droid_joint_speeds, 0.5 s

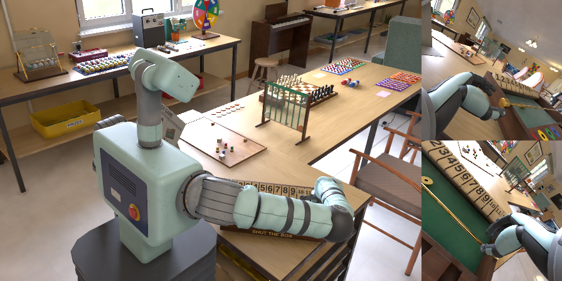R joints 60 54 -70 79 90 -42 9, 574 -213 79, 0 0 -100, 79 61 0, 21, tips 13 23 105, 20 56 105, 5 56 105. L joints 9 45 -73 118 91 71 -15, 331 97 67, 60 -77 -21, -79 -62 0, 38, tips 13 -14 105, 20 -65 105, 5 -64 105. Torso joints 304. Base. Camera -421 -702 973, 59 63 -50, 73 -68 1

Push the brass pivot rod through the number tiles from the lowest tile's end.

[-0.05, 0.00, -0.02, 0.02, -0.11, 0.05, 0.05, 0.74, 0.000, 0.000, 0.000, 0.000, 0.000, 0.000, 0.000, 0.000, 0.000, 0.04, -0.07, 0.00, -0.08, 0.00, -0.03, 0.01, 0.53, 0.000, 0.000, 0.000, 0.000, 0.000, 0.000, 0.000, 0.000, 0.000, 0.000, 0.000, 0.000, 0.000]
